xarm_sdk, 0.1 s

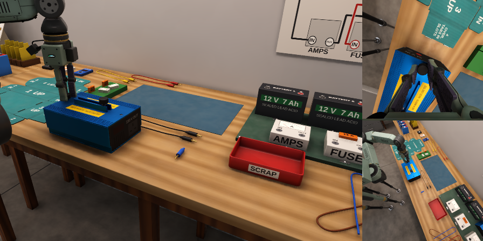R 537 96 906, 0 0 -100, 92 40 0, 23. Base. Camera 9 -541 1209, 80 39 -45, 45 -89 3
arm.set_servo_cartesian([536.8, 95.5, 905.5, -179.8, -0.1, 113.5])
arm.set_gripper_position(166)
base.move(0.0, 0.0, 0.0)

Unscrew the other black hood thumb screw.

arm.set_servo_cartesian([536.6, 95.6, 906.5, -179.8, -0.1, 101.0])
arm.set_gripper_position(238)
base.move(-0.1, 0.1, 0.0)
